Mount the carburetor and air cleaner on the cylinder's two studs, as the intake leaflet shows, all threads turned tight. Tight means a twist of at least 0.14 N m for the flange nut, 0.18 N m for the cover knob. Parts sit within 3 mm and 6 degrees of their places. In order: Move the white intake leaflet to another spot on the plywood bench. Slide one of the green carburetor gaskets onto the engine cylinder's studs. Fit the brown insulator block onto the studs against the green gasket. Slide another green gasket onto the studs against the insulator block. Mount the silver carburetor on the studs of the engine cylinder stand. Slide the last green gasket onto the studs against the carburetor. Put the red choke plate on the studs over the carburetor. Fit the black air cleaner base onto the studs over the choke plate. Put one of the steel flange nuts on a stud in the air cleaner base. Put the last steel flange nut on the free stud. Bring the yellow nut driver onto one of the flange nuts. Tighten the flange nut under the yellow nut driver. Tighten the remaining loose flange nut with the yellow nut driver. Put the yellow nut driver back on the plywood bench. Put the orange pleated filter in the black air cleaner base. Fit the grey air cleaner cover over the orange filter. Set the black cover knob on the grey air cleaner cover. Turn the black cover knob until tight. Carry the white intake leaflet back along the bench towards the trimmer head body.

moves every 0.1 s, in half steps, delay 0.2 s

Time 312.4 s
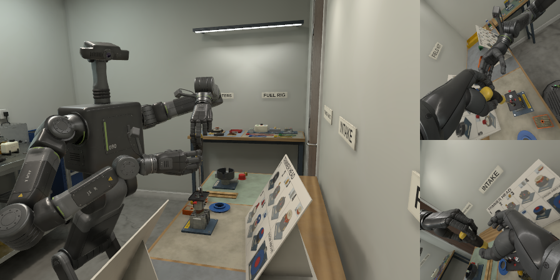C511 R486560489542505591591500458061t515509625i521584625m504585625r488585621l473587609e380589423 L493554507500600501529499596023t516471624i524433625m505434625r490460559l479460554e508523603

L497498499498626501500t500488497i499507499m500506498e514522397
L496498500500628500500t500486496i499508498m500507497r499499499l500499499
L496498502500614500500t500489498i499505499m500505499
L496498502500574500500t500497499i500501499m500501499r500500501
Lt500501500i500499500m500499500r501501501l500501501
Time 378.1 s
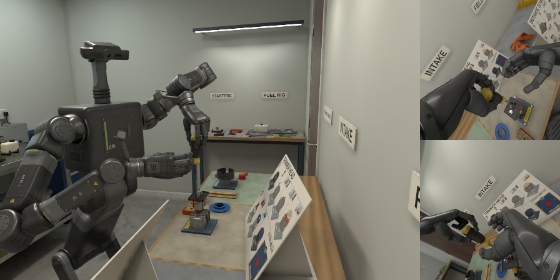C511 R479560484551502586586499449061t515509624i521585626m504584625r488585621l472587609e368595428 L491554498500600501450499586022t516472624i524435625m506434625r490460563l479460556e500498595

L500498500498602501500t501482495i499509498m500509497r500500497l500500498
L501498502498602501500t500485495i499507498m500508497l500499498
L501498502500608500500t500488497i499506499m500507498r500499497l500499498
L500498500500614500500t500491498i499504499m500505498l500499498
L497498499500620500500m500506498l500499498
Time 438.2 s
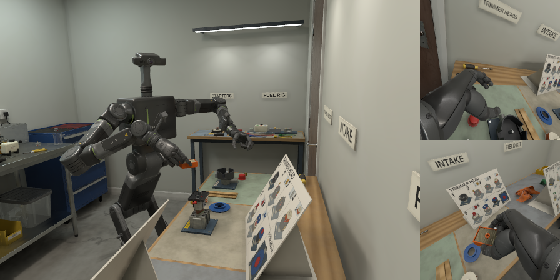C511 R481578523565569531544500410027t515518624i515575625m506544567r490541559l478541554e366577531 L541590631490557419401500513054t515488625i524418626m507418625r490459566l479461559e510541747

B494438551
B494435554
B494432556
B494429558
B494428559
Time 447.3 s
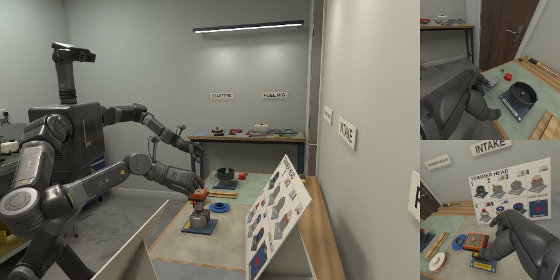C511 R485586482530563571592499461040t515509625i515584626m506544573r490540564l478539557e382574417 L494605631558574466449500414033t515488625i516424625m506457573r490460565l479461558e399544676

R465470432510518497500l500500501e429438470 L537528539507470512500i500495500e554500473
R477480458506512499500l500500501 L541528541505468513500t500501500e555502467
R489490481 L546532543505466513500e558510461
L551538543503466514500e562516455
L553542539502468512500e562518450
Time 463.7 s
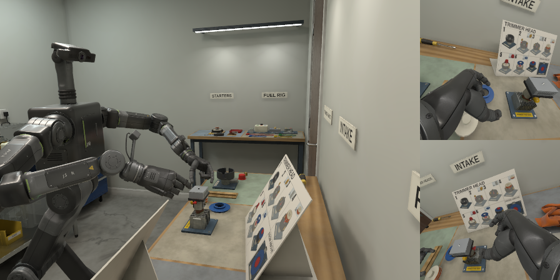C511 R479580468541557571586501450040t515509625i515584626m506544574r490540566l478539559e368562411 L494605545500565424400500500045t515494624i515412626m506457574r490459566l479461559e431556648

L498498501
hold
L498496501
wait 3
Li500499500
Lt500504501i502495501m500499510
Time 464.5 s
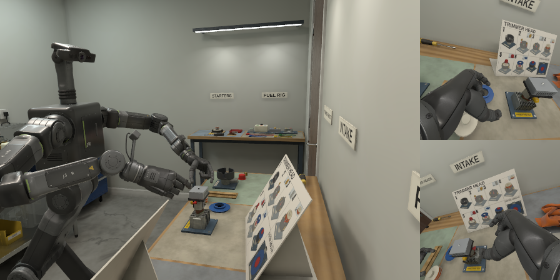C511 R479580469541558571586501450040t515509625i515584626m506544574r490540566l478539559e368562411 L494605545500565424400500500045t515494624i515412626m506457574r490459566l479461559e431556648

Lt500510500i505490500m499490530
Lt500515500i506488500m499462547
Lt500514498i507487498m500447540
Li504492498m501453520
Lt500503499m501469504
Lm501485500
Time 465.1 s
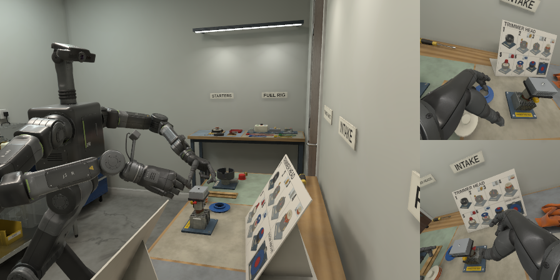C511 R479580468541558571586501450040t515509625i515584626m506544574r490540566l478539559e368562411 L494605545500565424400500500094t515511623i523395625m505409626r490459566l479461559e431556648

hold
hold
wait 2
B500501499
B502505496
B505513490
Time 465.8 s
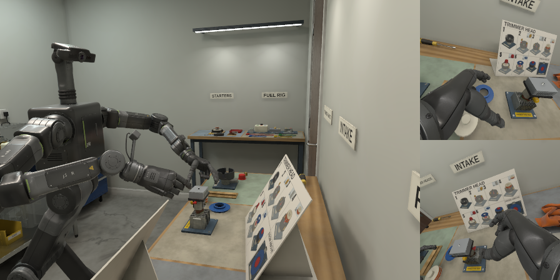C511 R479580468541558571586501450040t515509625i515584626m506544574r490540566l478539559e368562411 L494605545500565424400500500096t515512623i523394624m506394626r490459566l479461559e431556648

L500500504497500499500 B509523482
B513533475
B517542468
B520549463
B522555457
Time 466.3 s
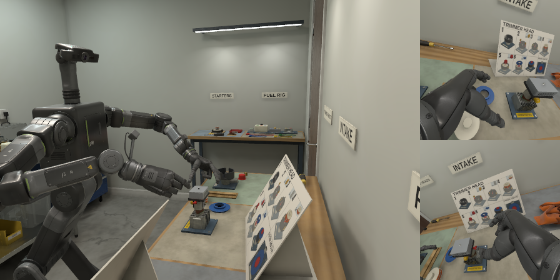C511 R478580472545557569583501445040t515509625i515584626m506544574r490540566l478539559e364563423 L497605547496564423400500506096t515512623i523394624m506394626r490459566l479461559e443557657

B524560453
B527564450
L501498502 B528567449
B528567448
B528567448
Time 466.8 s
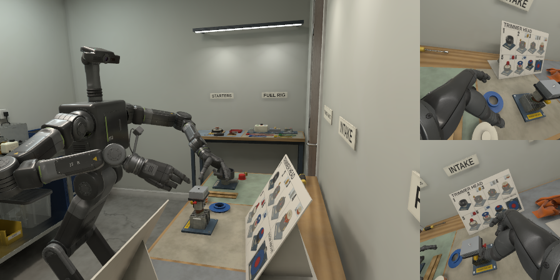C511 R478580486556557559572500431040t515509625i515584626m506544574r490540566l478539559e358562455 L511605556482564425403500523096t515512623i523394624m506394626r490459566l479461559e474557672

B528566448
B526563451
B524558455
B522553459
B519547464
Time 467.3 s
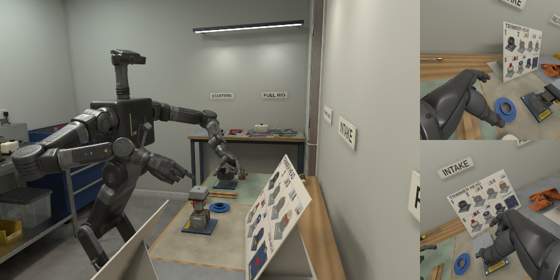C511 R482580499566558548559500419040t515509625i515584626m506544574r490540566l478539559e357562490 L526605563469564429408500540096t515512623i523394624m506394626r490459566l479461559e510557682

B515539470
B512530476
B508521484
B504512491
hold
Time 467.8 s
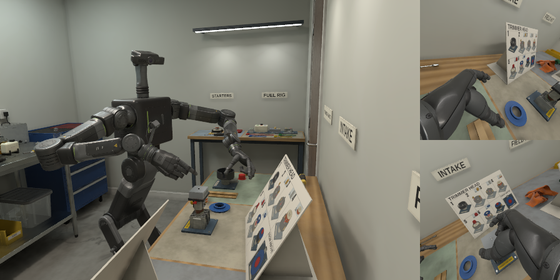C511 R485580506570558542551500414040t515509625i515584626m506544574r490540566l478539559e359562509 L535605565462564433413500549096t515512623i523394624m506394626r490459566l479461559e531557685

hold
hold
hold
hold
hold
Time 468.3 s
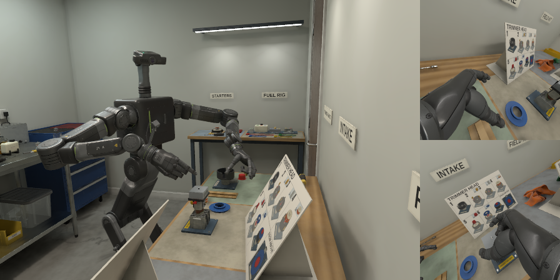C511 R484580505571557541550501413040t515509625i515584626m506544574r490540566l478539559e359562510 L535605564462564433413500550096t515512623i523394624m506394626r490459566l479461559e532557685

hold
hold
hold
hold
hold
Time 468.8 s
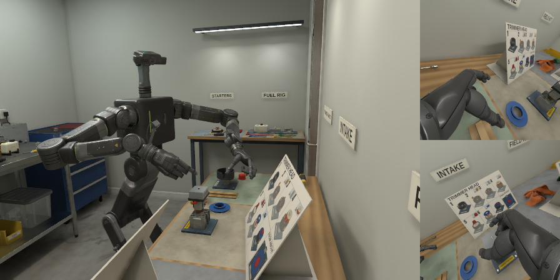C511 R484580506571558541550501413040t515509625i515584626m506544574r490540566l478539559e359562510 L535605564462564433413500550096t515512623i523394624m506394626r490459566l479461559e532557686

hold
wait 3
Le494524506
Le487546509
Le482560512
Le478562510
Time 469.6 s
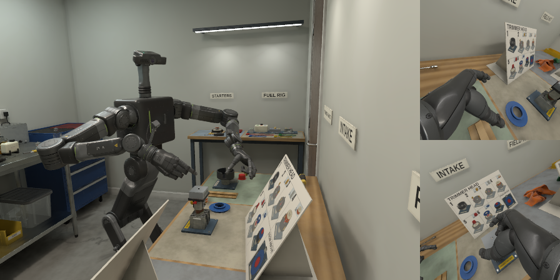C511 R484580506571558541550501413040t515509625i515584626m506544574r490540566l478539559e359562510 L535605564462564433413500550096t515512623i523394624m506394626r490459566l479461559e531561686

Le476564506
Le472566504
Le468568499
Le466568496
Le461568492
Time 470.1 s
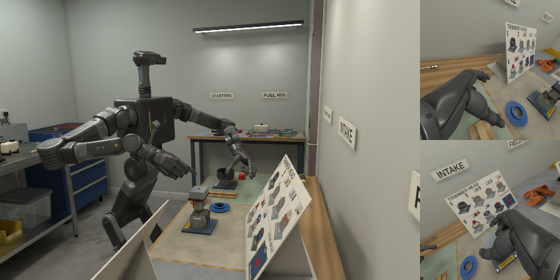C511 R484580506571558541550501413040t515509625i515584626m506544574r490540566l478539559e359562510 L535605564462564433413500550096t515512623i523394624m506394626r490459566l479461559e525576688

Le458570486
Le454570482
Le451568477
Le447566470
L514500517496498502500t500490501i500510501m500505499e453552489
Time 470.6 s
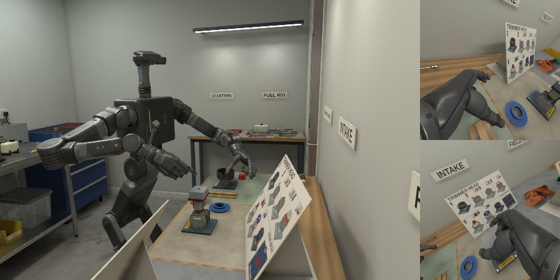C511 R484580506571557541550501413040t515509625i515584626m506544574r490540566l478539559e359562510 L535605564462564433413500550096t515512623i523394624m506394626r490459566l479461559e515592684

L537506543489494506500t500484501i500516501m500511499
L561510569488492507500t500485501i500515501m500511500
L575512582491492505500t500487500i500513500m500513500
L579512586500494500500t500487500i500513500m500512500
L580512588509496495500t500487500i500512500m500512500
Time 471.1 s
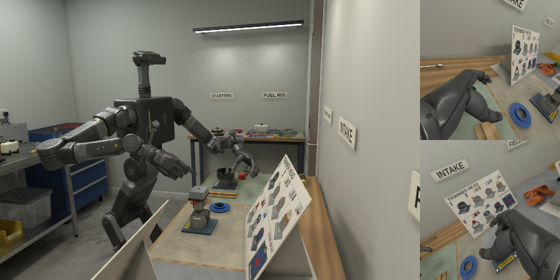C511 R484580506571558541550500413040t515509625i515584626m506544574r490540566l478539559e359562510 L545606574462559428411500547071t515495624i523412625m506406625r490459566l479461559e509597691

L579508586516496491500t500494500i500505500m500512500
L579508586521496488500t500497500i500504500m500506500
L581508586526496488500t500498500m500505500
L581510586527496487500t500499500i500502500m500501500
L580508584531496485500t500494500i500503500m500503500r500500498l500499499
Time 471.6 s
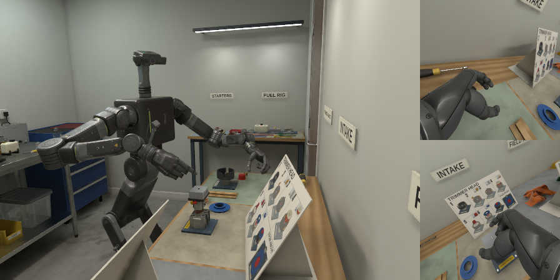C511 R484580506571557541550501413040t515509625i515584626m506544574r490540566l478539559e359562510 L562609593468568434410500544048t515485624i523423625m506421625r490459566l479461559e513589701

L577508583533496484500t499500500i501500500m500501500r500501500l500499500
L577506583537496484500t500496500i500502500m500503500r500500499
L577508581537498484500t500501500i500499500m500501500r500500501
L577508581539498483500
L576510579539498483500
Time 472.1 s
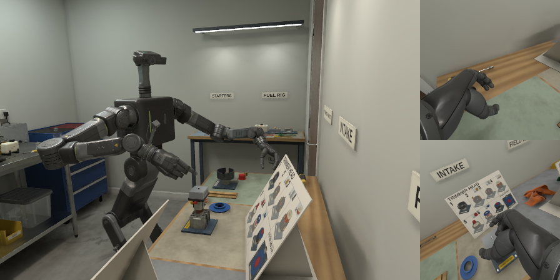C511 R484580506571558541550500413040t515509625i515584626m506544574r490540566l478539559e359562510 L581612613479586453409500541041t515481624i524426625m506424625r490460565l478461559e518580704

L576510579539496483500
L575510578537496484500
L573514574537496484500
L567518568534498483500e518476483
L553526551529498486500
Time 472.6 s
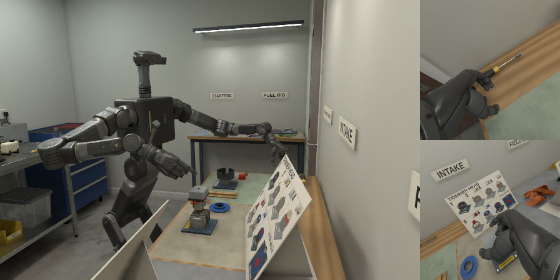C511 R484580506571558541550500413040t515509625i515584626m506544574r490540566l478539559e359562510 L600615633492598482408499539042t515482624i524425625m506424625r490460566l478460559e523574702

L534534529520498491500
L514532508511500494500
L503520501505500497500
hold
hold
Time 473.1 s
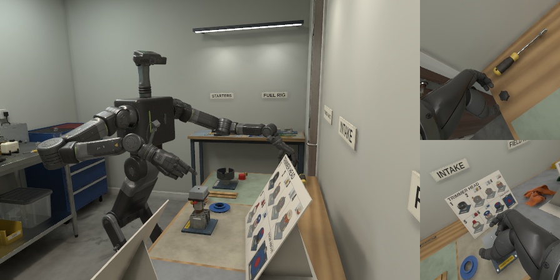C511 R484580506571558541550500413040t515509625i515584626m506544574r490540566l478539559e359562510 L610622642499600499408500538042t515482624i524425625m506424625r490460566l478460559e524573698

hold
hold
L498498501
L497500499
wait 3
L494512489
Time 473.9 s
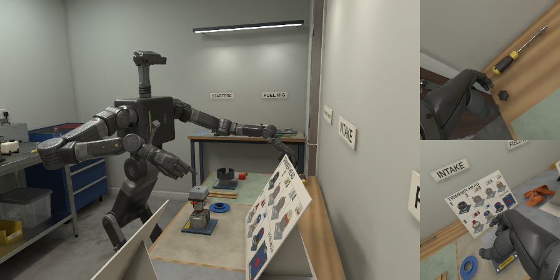C511 R484580506571558541550500413040t515509625i515584626m506544574r490540566l478539559e359562510 L610623641500600500407500538042t515482624i524425625m506424625r490460566l478460559e524573698

L491524480
L487534477
L491530484
L495524491
L497516495
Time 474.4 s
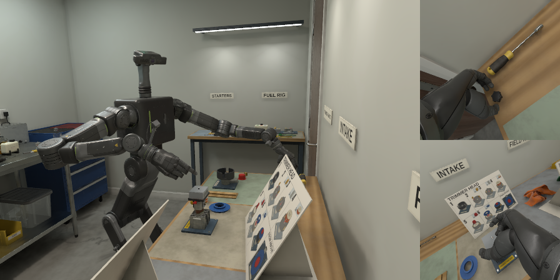C511 R484580506571558541550501413040t515509625i515584626m506544574r490540566l478539559e359562510 L608628638500600500407500538042t515482624i524425625m506424625r490460566l478460559e524575695

L497508499
hold
hold
Lt500497500i500503500m500503500
Lt500492500i500508500m500508500
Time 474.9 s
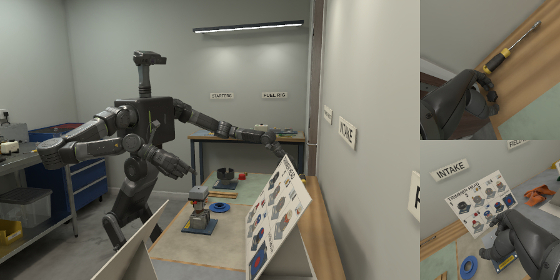C511 R484580506571558541550500413040t515509625i515584626m506544574r490540566l478539559e359562510 L608631637500600500407500538042t515482624i524425625m506424625r490460566l478460559e524576695

Lt500494500i500506500m500506500
Lt500494499i500502499m500502499r500500499
Lt500499500i500502500m500502500r500500501
Lt500497500i500504500m500504500r500500501
Li500503501m500504501r500500501
Lt500496500i500504500m500504500
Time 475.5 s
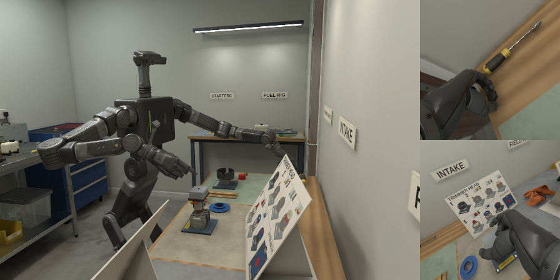C511 R484580506571558541550500413040t515509625i515584626m506544574r490540566l478539559e359562510 L608631637500600500407500538028t515475624i524431625m506431625r490460566l478460559e524576695

Lt500497499i500501499m500501499r500500499
Lt500491498i499504499m500504498r500500497l501500498
Lt501485495i499506498m500506497
Lt501484495i499507498m500507497r500500497l501500497
Li499508498m500508497r500500497
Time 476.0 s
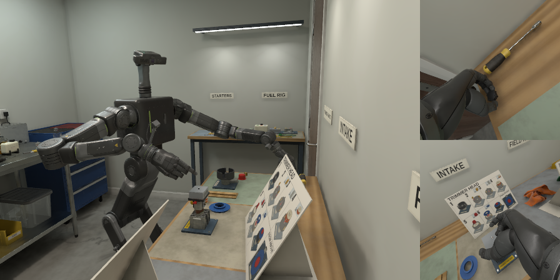C511 R484580506571558541550501413040t515509625i515584626m506544574r490540566l478539559e359562510 L608631637500600500407500538023t515472624i523435625m506434625r490460565l479460558e524576695

Lt501486496r500500497l500500498
Lr500500497l500500498
Lr500500497l500500498
Lt501491498i499505499m500506499l500499498
Lr500499497l500499498
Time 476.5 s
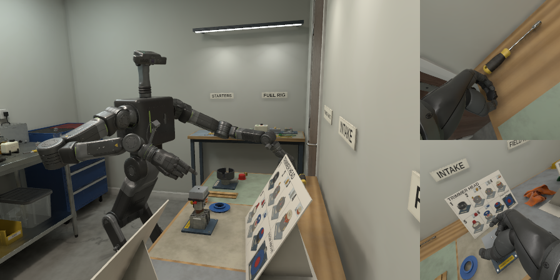C511 R484580506571558541550500413040t515509625i515584626m506544574r490540566l478539559e359562510 L608631637500600500407500538021t515471624i524435625m506434625r490460560l479460554e524576695

L500494500l500499498
L498486501l500499498
L494470497r499499499
L486452492
L470440475
